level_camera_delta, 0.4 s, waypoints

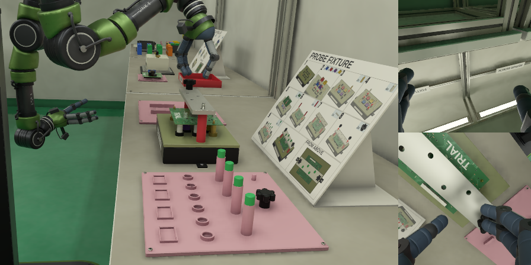R 1 143 1088, 0 100 0, -86 0 51, 43, tips 0 -31 146, 12 29 146, -12 30 147. L -393 354 1440, 86 -31 41, -47 -13 87, 126, tips 0 75 145, 12 -74 147, -12 -74 147. Base. Camera 325, 2 28 96, 100 -6 0

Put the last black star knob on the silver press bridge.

R546514351499523499499t500500500i500500500m500500500 L500500499t500500500i500500500m500500500 B500500500
